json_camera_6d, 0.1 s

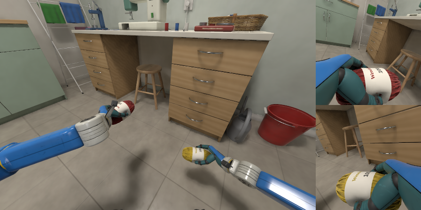R 211 273 604, -77 39 50, 23 -56 80, 58, tips 15 9 124, 21 81 125, 4 83 125. L -182 32 542, 46 3 89, 84 31 -44, 55, tips 15 -10 124, 22 -81 125, 4 -80 126. Base. Head 0 34. Camera 819, 0 -82 -57
{"right": {"position": [0.211, 0.273, 0.604], "rotation": [-0.592, -0.732, -0.337, 0.232, -0.556, 0.798], "gripper": 0.058, "thumb": [0.015, 0.009, 0.124], "index": [0.021, 0.081, 0.125], "middle": [0.004, 0.083, 0.125]}, "left": {"position": [-0.182, 0.032, 0.542], "rotation": [0.288, -0.951, -0.115, 0.842, 0.309, -0.443], "gripper": 0.055, "thumb": [0.015, -0.010, 0.124], "index": [0.022, -0.081, 0.125], "middle": [0.004, -0.080, 0.126]}, "base": [0.000, 0.000, 0.000], "head": [-0.001, 0.602]}

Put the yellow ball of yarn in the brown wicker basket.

{"right": {"position": [0.204, 0.213, 0.590], "rotation": [-0.544, -0.795, -0.269, 0.407, -0.530, 0.744], "gripper": 0.043, "thumb": [0.016, 0.021, 0.124], "index": [0.021, 0.074, 0.125], "middle": [0.004, 0.078, 0.124]}, "left": {"position": [-0.182, 0.032, 0.542], "rotation": [0.287, -0.951, -0.115, 0.842, 0.308, -0.443], "gripper": 0.041, "thumb": [0.016, -0.022, 0.123], "index": [0.021, -0.074, 0.125], "middle": [0.005, -0.075, 0.125]}, "base": [0.000, 0.000, -0.001], "head": [-0.001, 0.602]}
